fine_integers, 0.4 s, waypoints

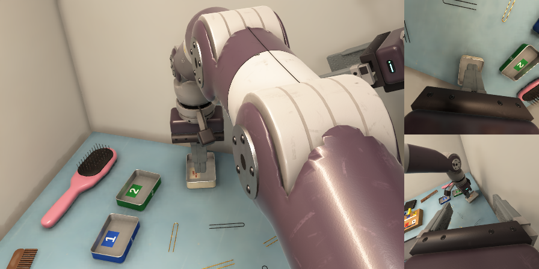R 476 -71 1073, 70 51 -50, 55 -83 -9, 94. L 610 94 851, 0 0 -100, 39 92 0, 0. Camera 29 318 1404, 74 -29 -61, -41 -91 -5
47640,-7141,107297,-23600,-6423,-13203,9400,60991,9427,85077,-6252,-30736,-29,0

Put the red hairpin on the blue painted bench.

47646,-7133,107301,-23599,-6428,-13215,9400,55518,5410,85595,-2155,-31156,3618,0
